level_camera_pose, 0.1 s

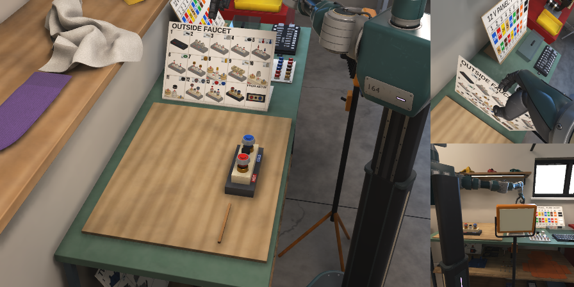R -13 834 1893, -22 89 -41, 5 43 90, 42, tips 15 18 124, 23 75 126, 6 75 125, -10 41 66, -21 39 59. Base. Camera 1152, 0 60 80, 100 0 0
R497709723478589459505543590042t500500500i500500500m500500500r500500500l500500500 B500500500

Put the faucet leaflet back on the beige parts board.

R504709728471586458515547587042t500499500
